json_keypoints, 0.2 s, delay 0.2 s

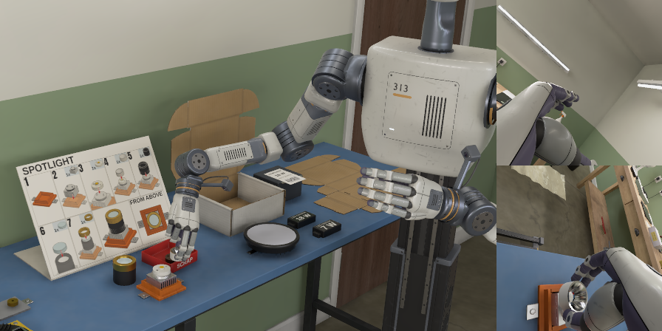R 298 -516 102, 17 -22 -96, 79 61 0, 37, tips 15 20 124, 24 71 125, 6 72 126, -10 42 57, -22 41 51. L 597 41 523, 22 -97 10, -89 -24 -39, 96, tips 15 12 123, 21 -106 124, 4 -106 125, -13 -107 122, -28 -104 102. Base. Camera 1896 445 1043, -84 -41 -35, -45 89 4
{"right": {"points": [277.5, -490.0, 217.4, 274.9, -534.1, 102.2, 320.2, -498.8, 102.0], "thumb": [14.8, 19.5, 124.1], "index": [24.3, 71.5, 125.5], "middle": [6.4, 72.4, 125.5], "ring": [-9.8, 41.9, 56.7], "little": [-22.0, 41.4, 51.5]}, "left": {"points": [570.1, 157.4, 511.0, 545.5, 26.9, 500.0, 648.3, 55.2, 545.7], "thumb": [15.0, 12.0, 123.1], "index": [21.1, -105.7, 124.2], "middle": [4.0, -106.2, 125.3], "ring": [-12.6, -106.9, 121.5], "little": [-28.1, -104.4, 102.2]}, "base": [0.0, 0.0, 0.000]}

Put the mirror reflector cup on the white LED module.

{"right": {"points": [307.1, -522.6, 211.1, 310.8, -562.1, 95.8, 344.4, -535.3, 95.7], "thumb": [15.3, 31.1, 122.4], "index": [22.6, 65.2, 124.4], "middle": [6.3, 65.9, 123.4], "ring": [-9.9, 42.3, 56.1], "little": [-21.8, 41.8, 51.0]}, "left": {"points": [569.9, 157.9, 510.9, 545.2, 27.4, 499.9, 648.0, 55.7, 545.6]}, "base": [-0.1, 0.0, 0.000]}
